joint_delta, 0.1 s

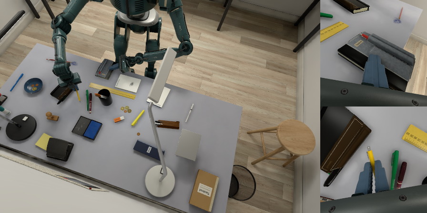R joints 69 27 -65 56 67 -93 -8, 593 -249 64, -2 0 -100, -53 85 1, 7. L joints 51 32 -94 105 19 -10 -148, 384 -90 29, 26 -89 -38, -96 -28 -2, 0. Torso joints 330. Base. Camera 1106 294 1111, -42 -2 -91, -15 99 5

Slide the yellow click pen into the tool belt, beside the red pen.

R508510462533522506328497 L505496485489507488501500 B500500500
